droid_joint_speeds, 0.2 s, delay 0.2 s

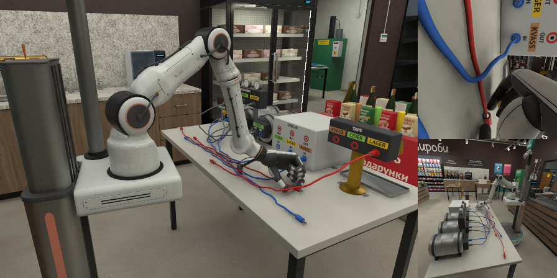R joints -19 51 112 68 -57 -63, 680 22 805, 27 -72 -63, 94 35 1, 17, tips 23 39 154, 24 94 156, 9 62 105, -14 57 93, -30 56 85. Torso joints 591. Base. Camera 40 -839 1362, 28 91 -32, 95 -30 -1

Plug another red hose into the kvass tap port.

[0.00, 0.00, 0.00, 0.00, 0.00, 0.00, 0.95, 0.000, 0.000, 0.000, 0.005, -0.012, 0.001, 0.000, 0.000, 0.000, 0.000, 0.000, 0.000, 0.000, 0.000, 0.000, 0.000, 0.000, 0.000, 0.00]
